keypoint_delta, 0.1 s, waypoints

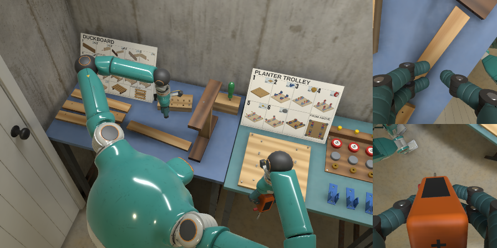R 253 1114 494, -1 100 -2, 96 2 27, 35, tips 0 -25 144, 12 27 146, -12 28 146. L -102 1271 984, 1 100 1, 15 1 -99, 12, tips 0 15 145, 12 -14 147, -12 -14 147. Base. Camera 1483, -1 81 59, 100 1 0

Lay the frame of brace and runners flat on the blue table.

R500500500513499505487499496t500535482i500468488m500469489 L495491498522498498518498510t500504500i500496500m500496500 B500500500
